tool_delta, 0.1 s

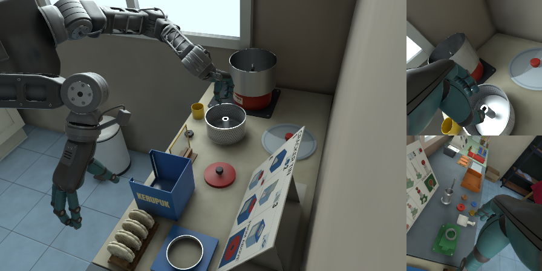R -260 525 409, 12 99 2, -53 8 -84, 96, tips 15 -12 123, 21 106 124, 4 106 125, -13 107 122. L 23 703 988, 4 100 -3, -60 0 -80, 35, tips 16 -23 123, 24 -72 125, 6 -73 124, -10 -40 65. Camera 920, -5 67 74, 100 7 0

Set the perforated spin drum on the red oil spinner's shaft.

R500500500 L485481540501498482508t500505501i500496501m500497501r500500501
